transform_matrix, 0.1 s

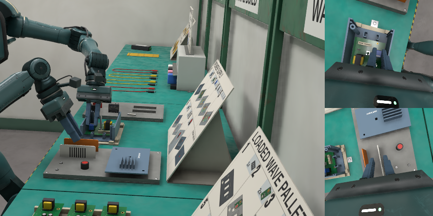R 437 -251 79, 52 0 -85, 0 -100 0, 25. L 444 -26 46, -1 -47 -88, -100 0 1, 14. Base. Camera 674 -1444 508, 0 96 -27, 100 2 5
right matrix: 0.854 0.003 0.521 0.437 0.002 -1.000 0.001 -0.251 0.521 0.000 -0.854 0.079; gripper: 0.025
left matrix: 0.002 -1.000 -0.006 0.444 -0.883 0.001 -0.470 -0.026 0.470 0.006 -0.883 0.046; gripper: 0.014
base: 0.000 0.000 0.000

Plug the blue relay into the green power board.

right matrix: 0.853 0.003 0.521 0.437 0.002 -1.000 0.001 -0.251 0.521 0.000 -0.853 0.080
left matrix: 0.002 -1.000 -0.005 0.443 -0.884 0.001 -0.468 -0.026 0.468 0.005 -0.883 0.049; gripper: 0.000
